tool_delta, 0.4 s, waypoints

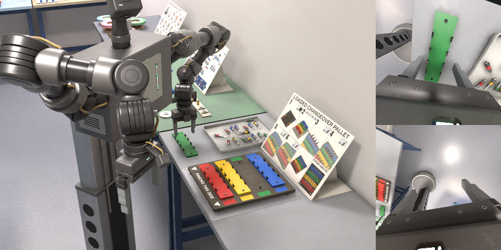R -117 645 820, 0 100 0, -52 0 -85, 110. L -30 1038 1783, 0 100 0, 94 0 34, 74. Base. Camera 1107, -1 49 87, 100 1 0

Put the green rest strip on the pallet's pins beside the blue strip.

R500500500 L494498555500500500500 B500500500
